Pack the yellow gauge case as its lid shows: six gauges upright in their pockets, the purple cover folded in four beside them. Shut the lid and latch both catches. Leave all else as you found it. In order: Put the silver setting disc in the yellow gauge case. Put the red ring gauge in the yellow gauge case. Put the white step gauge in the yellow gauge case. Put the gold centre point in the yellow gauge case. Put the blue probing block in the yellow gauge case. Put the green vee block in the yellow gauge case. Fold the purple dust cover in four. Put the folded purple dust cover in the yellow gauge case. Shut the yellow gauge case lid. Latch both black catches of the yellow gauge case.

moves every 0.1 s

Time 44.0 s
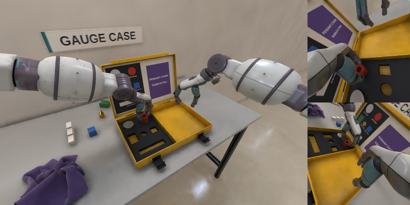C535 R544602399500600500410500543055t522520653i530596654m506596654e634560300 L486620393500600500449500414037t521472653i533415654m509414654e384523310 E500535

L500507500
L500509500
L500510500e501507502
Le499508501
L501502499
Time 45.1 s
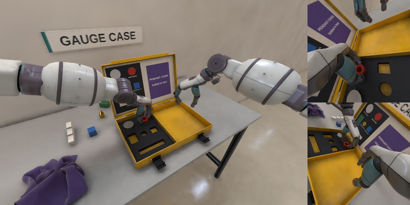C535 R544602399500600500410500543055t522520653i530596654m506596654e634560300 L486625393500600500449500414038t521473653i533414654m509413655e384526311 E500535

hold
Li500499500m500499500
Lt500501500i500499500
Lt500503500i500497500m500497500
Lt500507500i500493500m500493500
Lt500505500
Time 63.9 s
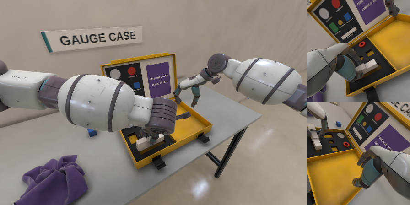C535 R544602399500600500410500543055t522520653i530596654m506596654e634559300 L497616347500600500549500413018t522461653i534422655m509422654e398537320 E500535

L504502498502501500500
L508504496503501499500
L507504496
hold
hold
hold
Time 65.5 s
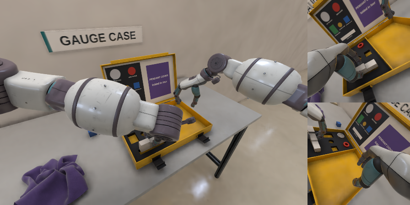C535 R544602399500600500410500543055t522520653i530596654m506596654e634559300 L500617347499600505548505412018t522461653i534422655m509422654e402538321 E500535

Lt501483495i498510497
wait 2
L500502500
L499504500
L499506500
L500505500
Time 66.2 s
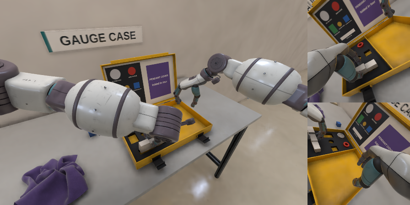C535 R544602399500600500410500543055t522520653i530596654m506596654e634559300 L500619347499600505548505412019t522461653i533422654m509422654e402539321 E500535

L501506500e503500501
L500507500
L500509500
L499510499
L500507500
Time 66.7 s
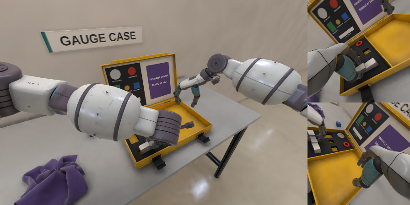C535 R544602399500600500410500543055t522520653i530596654m506596654e634560300 L500622347499600505548505412018t521461653i533422654m509422654e402540322 E500535

L500505500500500500500
hold
hold
L500499500
L500494500
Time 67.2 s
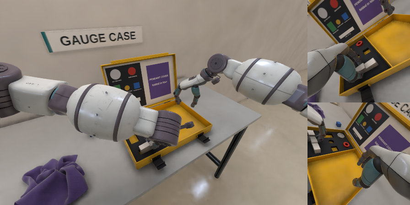C535 R544602399500600500410500543055t522520653i530596654m506596654e634560300 L500622347499600505548505412018t521461653i533422654m509422654e402540322 E500535

L500490500500500501500
L500489500500500502500
L501491500499500503500e506491502
L501495500499500504500e509490503
L501497501499500505500e512488504
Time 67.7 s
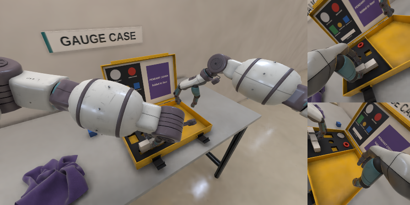C535 R544602399500600500410500543055t522520653i530596654m506596654e634560300 L500619347495600505547506412019t521461653i533422654m509422654e404538322 E500535

L501499500499500505500e512486504
L501498500499500505500e514483504
L501497500499500505500e515481504
Re500502500 L500499499499500505500e514483503
L500497501499500504500e513483502
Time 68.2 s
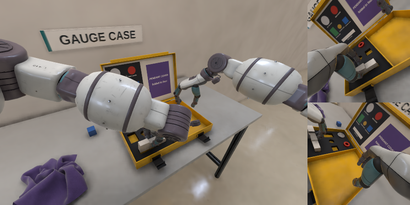C535 R544601399500600500410500543055t522520653i530596654m506596654e634560300 L499617347486599503547509412019t521461653i533422654m509422654e410529324 E500535

Re500495499 Le508487500
hold
hold
hold
hold
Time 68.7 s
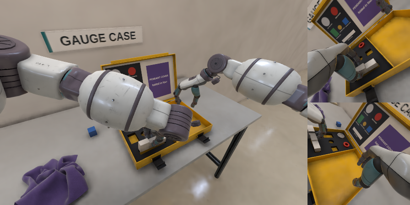C535 R543602399500600500410500543055t522520653i530596654m506596654e634560300 L500618347485599502547509412019t521461653i533422654m509422654e412527324 E500535

L500499500500499499500
L499500499499498497500
L498500500498498496500
L497500500498499496500
hold
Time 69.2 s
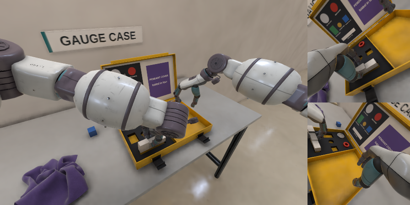C535 R544602399500600500410500543055t522520653i530596654m506596654e634560300 L499618347490600500549505413019t521461653i533422654m509422654e409528323 E500535

hold
Li500510497m499510496
hold
hold
L500500500500500498500
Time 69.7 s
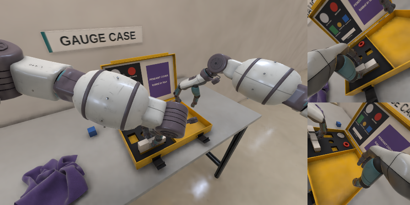C535 R544602399500600500410500543055t522520653i530596654m506596654e634560300 L499618347491600500549505413018t522461653i534422654m509422654e409528323 E500535

L501500500499501497500
hold
hold
hold
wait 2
L500501500500499500500
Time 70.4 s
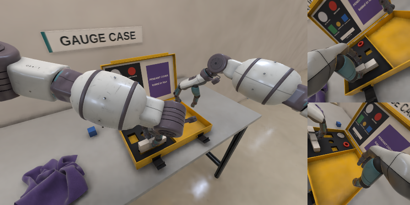C535 R544602399500600500410500543055t522520653i530596654m506596654e634560300 L499618347493600499548503412018t522461653i534422654m509422654e407529323 E500535

L499502500500498500500
L500504500
L500505500
L500507500
L500508500
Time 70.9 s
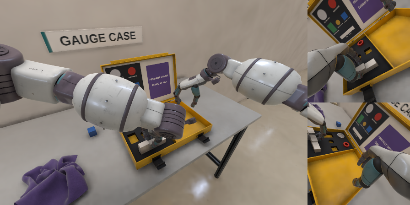C535 R543602399500600500410500543055t522520653i530596654m506596654e634560300 L499621347493600499550503413018t522461653i534422654m509422654e407530323 E500535

L500510500e502504501
L500510500e502504501
L500506500e503502501
hold
hold
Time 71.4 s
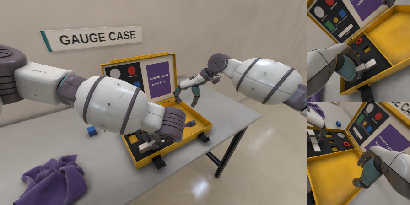C535 R544601399500600500410500543055t522520653i530596654m506596654e634559299 L499623347493600499550503413018t522461653i534423654m509422654e408531323 E500535

L500499500
hold
hold
L500500500t502487497i498507498m499507497
Lt501496499i499502499m500503499
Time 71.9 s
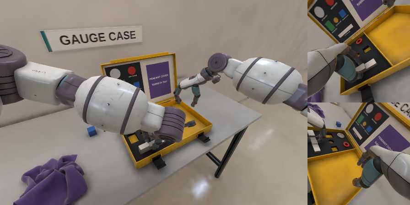C535 R544601399500600500410500543055t522520653i530596654m506596654e634559300 L499623347493600499550503413019t522462653i534422654m509422654e408531323 E500535

Lt500501500i500499500m500499500
hold
Li501499500m500499500
Lt500501500i500499500m500499500
Lt500503500i500497500m500497500
Lt500505500i500495500m500495500
Li500496500
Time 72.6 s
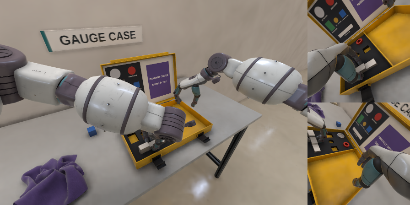C535 R544601399500600500410500543055t522520653i530596654m506596654e634559300 L499623347493600499550503413030t521467653i534417654m509417654e408531323 E500535

hold
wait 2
L500498500
L500489500
L500480500
L500476500
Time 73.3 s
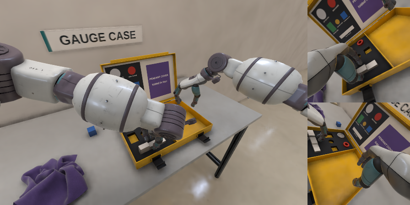C535 R543601399500600500410500543055t522520653i530596654m506596654e634559299 L499619347493600499550503413033t521469653i534416654m509415654e407529323 E500535

L500478500e497485497
L500486500
hold
hold
hold
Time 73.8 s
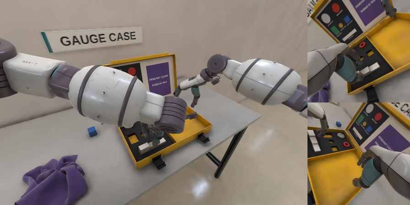C535 R543602399500600500410500543055t522520653i530596654m506596654e634560300 L499615347493600499550503413033t521469653i534416654m509415654e407526322 E500535

hold
L497487500500501500500t500503500i499497500m500497500
L492476502500502500500t500506500i499493500m500494500
L474478506500505499500t500510500i500490500m500491500e468484483
L455491508500508499500m500493500e446490473
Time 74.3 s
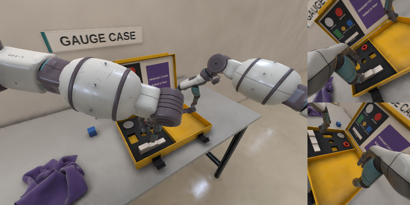C535 R543602399500600500410500543055t522520653i530596654m506596654e633560300 L495608348493600499547503412044t521474653i533409655m509410654e400522319 E500535

L443499510500510499500i500496500e434497465
L442500510500511499500e434500460
L443499511500511499500e437501456
L444501510499511499500e440507453
L444499511500511499500e443505449
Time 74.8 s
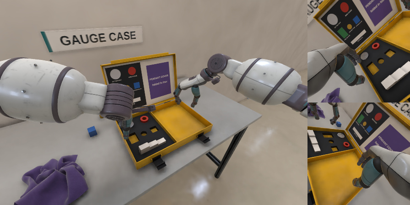C535 R543602399500600501410500543055t522520653i530596654m506596654e634560300 L467607354494600500529502404053t521479653i533406655m509406654e369522299 E500535

L443501511500511499500e447508447
L443501512500511498500e453510446
L444500514500511498500e457511446
L447502519500512498500e467511453
L452503527500514498500
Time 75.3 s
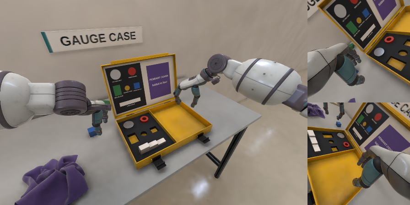C535 R544602399500600501410500543055t522520653i530596654m506596654e634560300 L439608361496600501509501400053t521479653i533406655m509406654e347527273 E500535

L460505537499517498500
L468506546499518498500e495505493
L477508552500519498500e506499510
L485508555500519498500
L490510556500519498500
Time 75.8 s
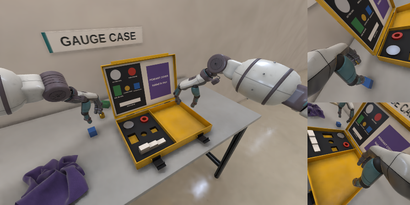C535 R543602399500600500410500543055t522520653i530596654m506596654e634560300 L423611383498600500478499403053t521479653i533406655m509406654e346529272 E500535

L493508555500518498500
L495507547500515498500e520505529
L497505535500511499500e516505523
L499503519501506499500e509503513
hold
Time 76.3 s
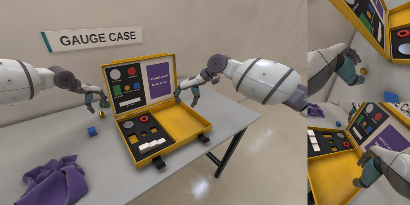C535 R543602399500600500410500543055t522520653i530596654m506596654e634560299 L420614403500600499456499410053t521479653i533406655m509406654e354531284 E500535

hold
hold
hold
L501509506t500495500i500503500m500504500
L502519511t500497500i500501500m500501500
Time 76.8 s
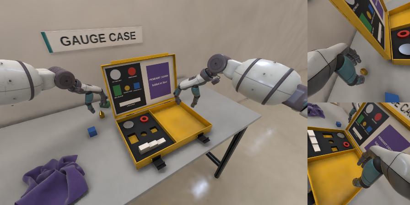C535 R543602399500600500410500543055t522520653i530596654m506596654e634560300 L420615404500600500456500410051t521478653i533406655m509406654e354531285 E500535

L502525510t501490499i500504500m500504499
L502525506t500498500i500502500m500502500
L500522502t500497500m500502500
L500520500t500491498i500505499m500506499e503504504
L500512499500500500500t500499500i500501500m500501500e503501504
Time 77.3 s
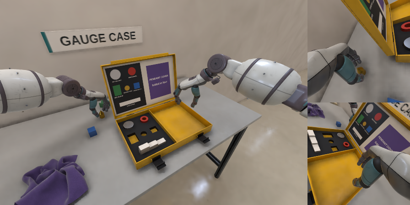C535 R544602399500600500410500543055t522520653i530596654m506596654e634560300 L421626407501600500456500410039t522470653i533410654m509411654e357536289 E500535

Lt500504500e501500501
L500499501
Lt500504501
hold
Lt500497500i500503500m500503500
Lt500493500i500506500m500507500
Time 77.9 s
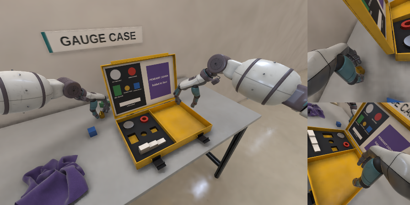C535 R543602399500600500410500543055t522520653i530596654m506596654e634560300 L421628407500600500456500410042t521473653i533411654m509411654e357537289 E500535

Lt500490500i500509500m500510500
Lt500489500i500511500m500510500
Lt500499500i500501500m500501500
Lt501495498i500501499m500501499
Lt501487496i499503498m499504497
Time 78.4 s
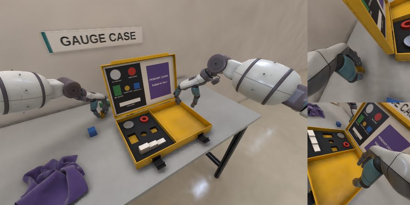C535 R543602399500600500410500543055t522520653i530596654m506596654e634560300 L421628407500600500456500410025t522465653i534419654m509420654e357537289 E500535

Lt502482495i499507498m499507497
L500493500t501485495
L500480500t501483495i499509498m500509497
L500465500i499510498
L500455499t501485496m500510497e496482494
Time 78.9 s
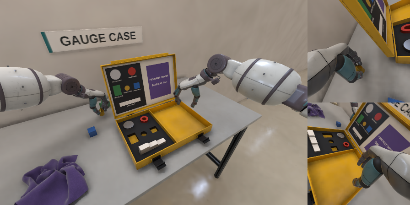C535 R544602399500600500410500543055t522520653i530596654m506596654e634560299 L421622407500600500456500410021t522462652i534420654m509421654e356535287 E500535

L500454492t501484496
L499460479
L496472465
L494486452e475495463
L494496445e473498457
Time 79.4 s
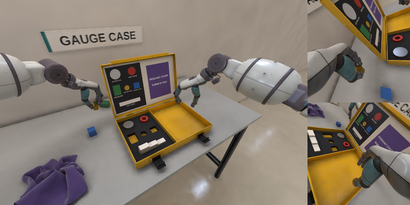C535 R543602399500600500410500543055t522520653i530596654m506596654e634560300 L420605395500600500456500410021t522462653i534421654m509421654e348528276 E500535

L494499443e475502457
L497501442e477507457
L500500443e479508457
L510501447499501500500
L525502456
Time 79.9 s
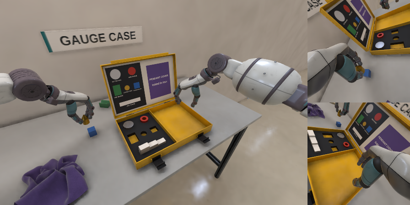C535 R544602399500600500410500543055t522520653i530596654m506596654e634560300 L419604366500600501456501410021t522462653i534421654m509421654e337531254 E500535

L540503471499502500500
L551504488e512493527
L556505501499502501500e520488542
L558504507e524487547
L556505508499502500500e528490548
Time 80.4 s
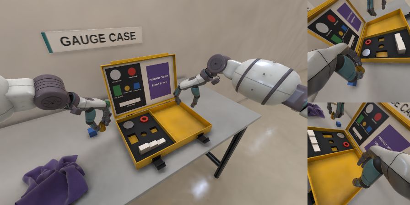C535 R543603399500600500410500543055t522520653i530596654m506596654e634560300 L444607360499600500453499412021t522462653i534421654m509421654e343528267 E500535

L556502509e529492546
L556502509500502499500e533492546
L556503508e534495544
L556503509501502500500e535496542
L555503509e538498541
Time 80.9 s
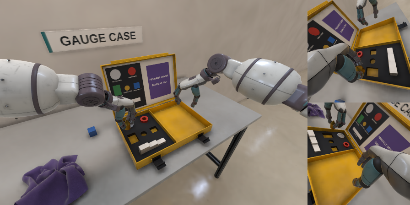C535 R544602399500600500410500543055t522520653i530596654m506596654e634560300 L472609364500600499451499413021t522462653i534421654m509421654e360524290 E500535

L548507508501501500500e534502535
L535512506e527504526
L520519503501501499500
L508522501
L501518500
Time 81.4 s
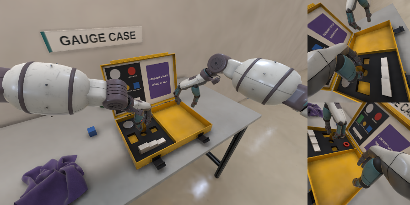C535 R543602399500600500410500543055t522520653i530596654m506596654e633560300 L488616367500600499449500414021t522462653i534421654m509421654e371527302 E500535

L499509500500500500500
hold
hold
hold
L499501499
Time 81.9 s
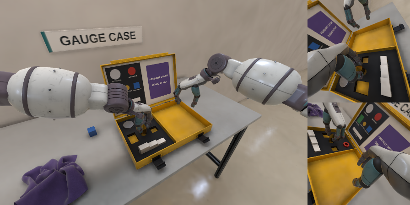C535 R543602399500600500410500543055t522520653i530596654m506596654e634560300 L488618367500600499449499414021t522462653i534421654m509421654e372529302 E500535

L499504499499500500500
L500506499
L501505500499500500500
L500505500
L500505500
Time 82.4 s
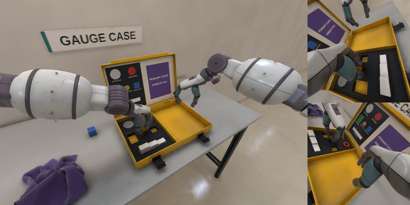C535 R543602399500600500410500543055t522520653i530596654m506596654e634559300 L488621367500600498449498414021t522462653i534421654m509421654e372530303 E500535

L500507500e503500502
L500508500e503501502
L500506500
hold
L500499500
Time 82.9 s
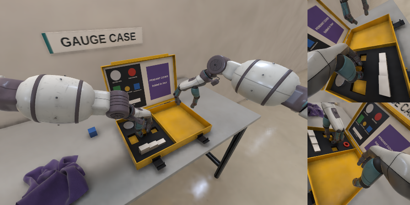C535 R543604399500600500410500543055t522520653i530596654m506596654e633560300 L488626367500600498449498414021t522462653i534421654m509421654e373533304 E500535

hold
hold
hold
Lt500487497i499507498m500506498
Lt500496499i500502499m500502499
Lt500501500i500499500m500499500
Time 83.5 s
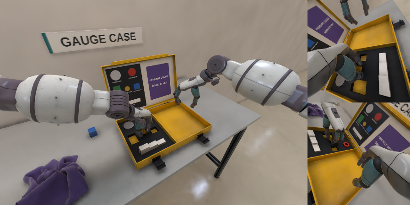C535 R543603399500600500410500543055t522520653i530596654m506596654e634560300 L488626367500600498449498414022t521463653i534421654m509421654e373533304 E500535

hold
Li500499500
Lt500501500i500499500m500499500
Lt500503500i500497500m500497500
Lt500505500i500495500m500494500
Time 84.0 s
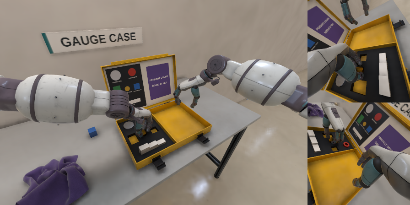C535 R544603399500600500410500543055t522520653i530596654m506596654e634560300 L488625367500600498449498414027t521466653i534418654m509418654e373533304 E500535

Lt500505500
Li500497500
hold
hold
L500499500
L500490500
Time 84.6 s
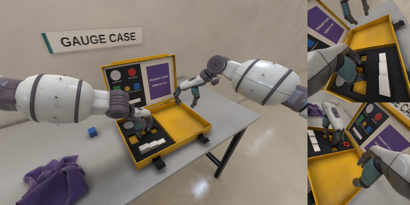C535 R544603399500600500410500543055t522520653i530596654m506596654e634560300 L488625367500600498449498414035t521470653i534414654m509414654e373533304 E500535

L500480500
L500475500
L500478499e499486498
L500486500
hold
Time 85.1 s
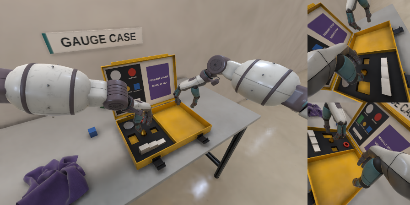C535 R543603399500600500410500543055t522520653i530596654m506596654e633560300 L488616367500600498449499414035t521470653i534414654m509414654e372527302 E500535

hold
hold
hold
L498487499500499500500t500504500i500496500m500496500
L494476500500496500500t500508500i500493500m500493500
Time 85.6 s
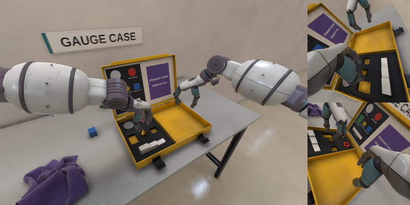C535 R543603399500600500410500543055t522520653i530596654m506596654e633560300 L488613367500600498450498413039t521472653i534412654m509412654e371527302 E500535

L482478501500490500500t500510500i500490500m500490500e490490489
L471491501500484501500t500510500i500490500m500490500e487494487
L464500501500481501500e483501485
L464501502501480500500m500497500e486501486
L464500503501480500500e486501486
